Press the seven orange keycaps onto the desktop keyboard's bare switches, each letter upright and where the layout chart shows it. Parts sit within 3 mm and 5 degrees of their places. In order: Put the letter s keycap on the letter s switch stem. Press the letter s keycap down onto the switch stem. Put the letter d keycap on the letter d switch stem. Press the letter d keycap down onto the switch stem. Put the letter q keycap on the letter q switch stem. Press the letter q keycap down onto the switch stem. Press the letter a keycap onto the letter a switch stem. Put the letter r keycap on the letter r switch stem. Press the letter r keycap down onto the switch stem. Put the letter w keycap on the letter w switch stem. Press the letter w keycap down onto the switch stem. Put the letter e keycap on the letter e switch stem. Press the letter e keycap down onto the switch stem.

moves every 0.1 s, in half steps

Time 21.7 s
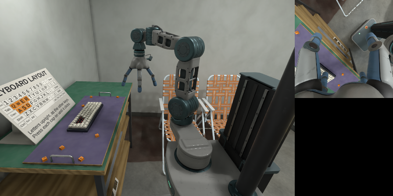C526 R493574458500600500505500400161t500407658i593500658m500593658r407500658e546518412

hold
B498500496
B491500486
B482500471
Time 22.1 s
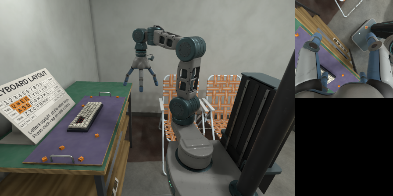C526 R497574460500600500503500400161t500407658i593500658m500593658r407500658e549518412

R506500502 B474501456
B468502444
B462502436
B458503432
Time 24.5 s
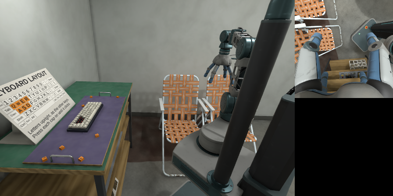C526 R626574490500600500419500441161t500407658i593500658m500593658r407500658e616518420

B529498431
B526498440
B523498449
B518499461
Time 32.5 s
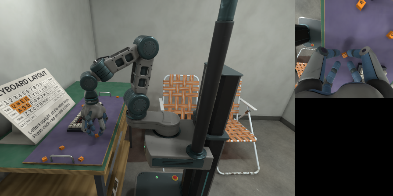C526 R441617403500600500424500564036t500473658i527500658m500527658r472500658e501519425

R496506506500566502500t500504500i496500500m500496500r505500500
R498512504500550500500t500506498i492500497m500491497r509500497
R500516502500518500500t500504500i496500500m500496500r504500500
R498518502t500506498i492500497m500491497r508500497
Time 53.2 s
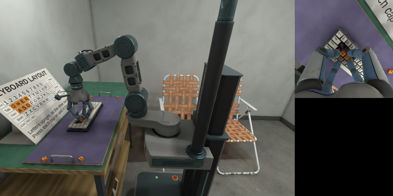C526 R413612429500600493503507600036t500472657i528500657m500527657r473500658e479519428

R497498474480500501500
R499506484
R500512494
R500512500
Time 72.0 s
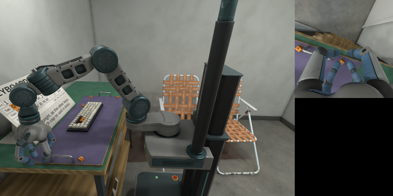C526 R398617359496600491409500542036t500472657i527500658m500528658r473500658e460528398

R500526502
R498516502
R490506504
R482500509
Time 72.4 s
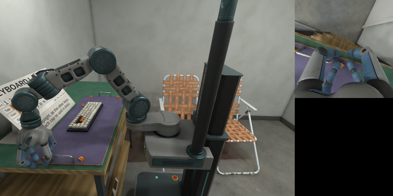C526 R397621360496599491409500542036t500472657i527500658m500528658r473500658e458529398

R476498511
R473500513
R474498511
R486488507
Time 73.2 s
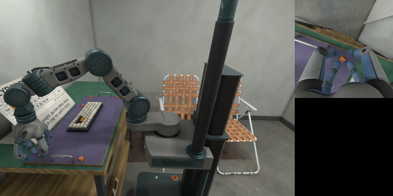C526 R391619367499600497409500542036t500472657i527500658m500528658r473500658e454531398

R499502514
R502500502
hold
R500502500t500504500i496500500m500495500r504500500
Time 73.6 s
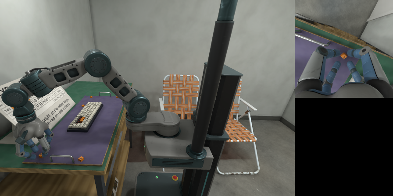C526 R391619369500600500409500542036t500473657i527500658m500527658r473500658e454531398

R500508502500502500500t500502500i496500499m500496499r504500499
R498516506500504500500t500504500i496500500r504500500
R498518506i497500499m500496499r504500499
R500514502t500504500i496500500m500496500r504500500
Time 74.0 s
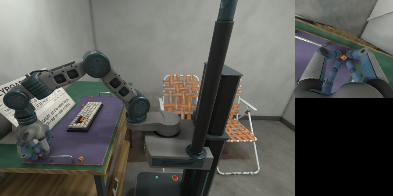C526 R391622370500600500410500543027t500477657i523500657m500522657r478500657e453532398

Rt500505500i496500500m500496500r505500500
R500504500i496500500m500496500r504500500
Rt500505500i496500500m500496500r505500500
R500500500t500505500i496500500m500496500r505500500
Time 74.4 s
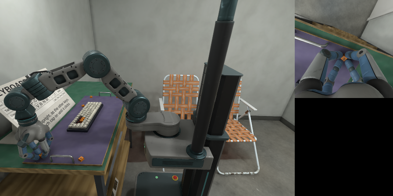C526 R391623370500600500410500543016t500483657i518500657m500518657r483500657e452532398

Rt500505500i496500500m500496500r505500500
Rt500505500i496500500m500496500r505500500
Rt500501500i499500500m500499500r501500500
Rt500502498i497500498m500497498r503500498
hold
Rt500502499
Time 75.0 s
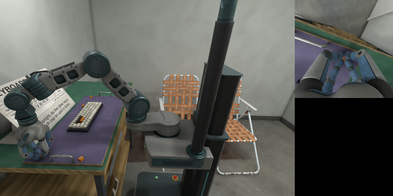C526 R391623370500600500410500543012t500486657i516500657m500516657r485500658e453532398

Ri498500499
hold
hold
R500496500
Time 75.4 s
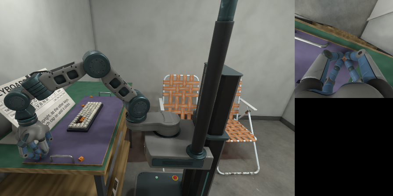C526 R391623370500600500410500543012t500485658i516500657m500516657r485500657e453532398

R500492500
R500484500
R500480500
R500486500
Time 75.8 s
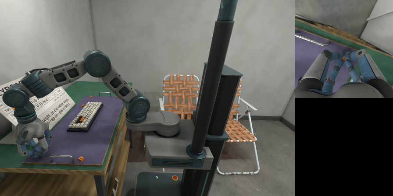C526 R391619370500600500410500543012t500485658i516500657m500516657r485500657e453532398

hold
hold
R503492514502484500500
R509484530500464500500
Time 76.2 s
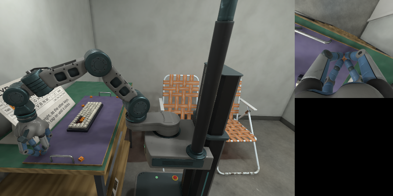C526 R391618372500600500407500536012t500485658i516500657m500516657r485500657e454531399

R516478551500442500500
R521478569500426500500
R527480583500412500500
R528480589500404498500
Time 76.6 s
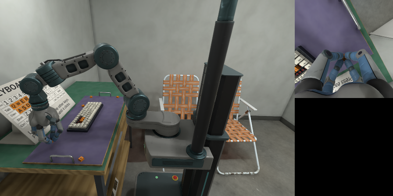C526 R396614387499600500402499480012t500485658i516500657m500516657r485500657e460526409

R528482591500402498500
R528484591500400498500
R530486593500400500500e535488568
R530488591502402500500e535492566
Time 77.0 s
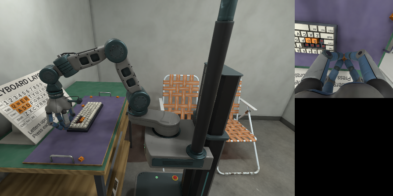C526 R403611406499600500440499420012t500485658i516500657m500516657r485500657e468523423

R526490585502410500500
R523494575500420498500
R518502557500436498500
R512506541502454498500
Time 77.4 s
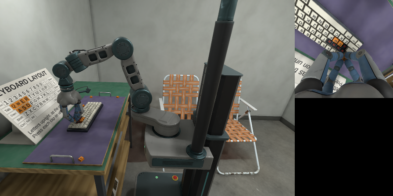C526 R407610421500600500490500400012t500485658i516500657m500516657r485500657e474522434

R507504520502476500500
R502502506500492500500
hold
hold
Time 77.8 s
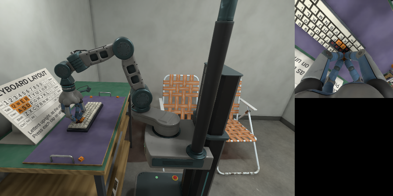C526 R408611422500600500497500400012t500485658i516500657m500516657r485500657e475522435

R498510500
R498518500
R500520500
R500514500
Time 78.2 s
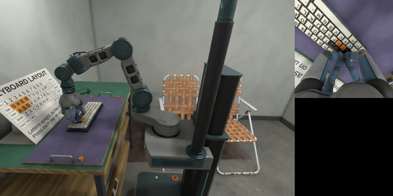C526 R407614422500600500497500400012t500485658i516500657m500516657r485500657e473522435

hold
R500502500i499500499m500499499r502500499
Rt500501500i499500500m500499500r501500500
R500502500t500499500i501500500m500501500r499500500
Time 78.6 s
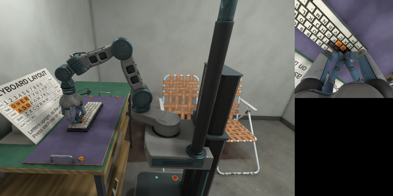C526 R407614422500600500497500400012t500485658i517500657m500517657r485500658e473522435

Rt500496500i503500500m500503500r497500500
R500498500t500494500i505500500m500505500r495500500
R502494500t500488500i510500500m500511500r488500500
R500494500m500508500
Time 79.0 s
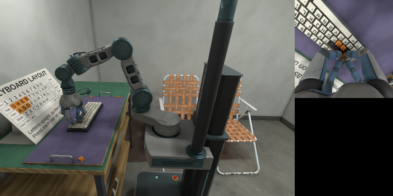C526 R407614422500600500497500400029t500476658i523500657m500524657r477500658e473522435

R500496500t500494500r493500500
Rm500502500
hold
hold
R501494512508500500500
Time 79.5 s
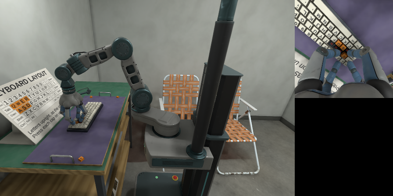C526 R407614422500600500497500400036t500473658i527500657m500527657r473500658e473522435

R501490524516500501500
R501492528520498499500
R501498526520500499500
R501506516
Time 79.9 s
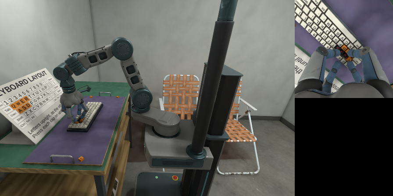C526 R408612428500599512497512401036t500472658i527500657m500527657r473500658e473522432

R502510504506500500500
R502512500
R500512498
R500508500
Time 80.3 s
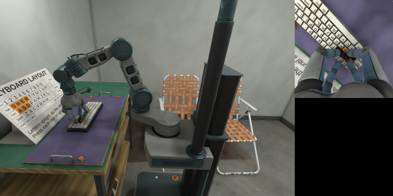C526 R408614429500599515497515401035t500472658i527500657m500526657r473500658e473522432

hold
Rm500502502
Rm500503502
R500502502500500500500
R500490504492500500500
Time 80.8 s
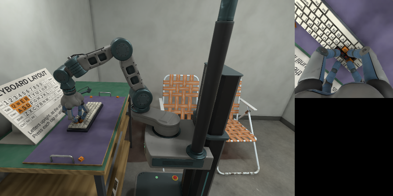C526 R408614428500599514497514401034t500472658i527500657m500526657r473500658e473522432

R500478508484502499500m500504502
R495474528480510501500m500501501
R488478550482522501500m500500499
R479484577488534501500m500499499
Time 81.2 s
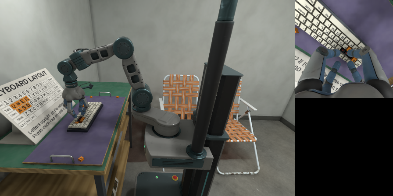C526 R406609436500600501486501401037t500472658i527500657m500528658r473500658e475522438

R476486599496542500500
R473488607498546500500
R473492607500546500500
R471496609500546500500
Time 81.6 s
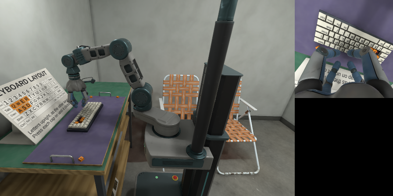C526 R401607458500600500455500411037t500472658i527500657m500528658r473500658e470524446

R471498607500546500500
R476502599502542502500
R478506585502538502500
R483512563502530500500
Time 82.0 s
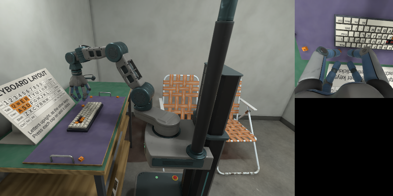C526 R396607476500600500432500426037t500472658i527500657m500528658r473500658e464529454

R488518544502520500500
R495512520502510502500
R500504506500504502500
R500500500
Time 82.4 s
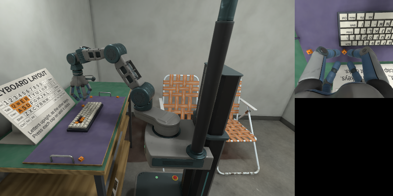C526 R395610482500600500425500433037t500472658i527500657m500528658r473500658e461531457

hold
R498500502502504500500t500494500i506500500m500505500r494500500
R499502516506530502500t500483500i518500500m500517500r482500500
R497506532512558504500t500474500i526500500m500526500r474500500
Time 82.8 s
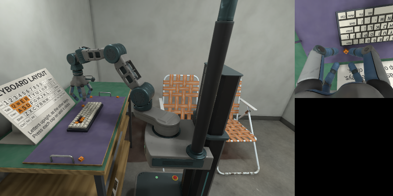C526 R394610483499600502420500440049t500465658i533500657m500533658r467500658e461531457

R498512542514570507500
R498520538512568506500
R499530526508544504500
R500536508
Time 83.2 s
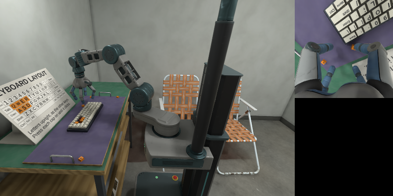C526 R394615491498599510402500482090t500445658i554500657m500554658r446500658e459532456

R500534500
R500526498
R496514504
R494506508
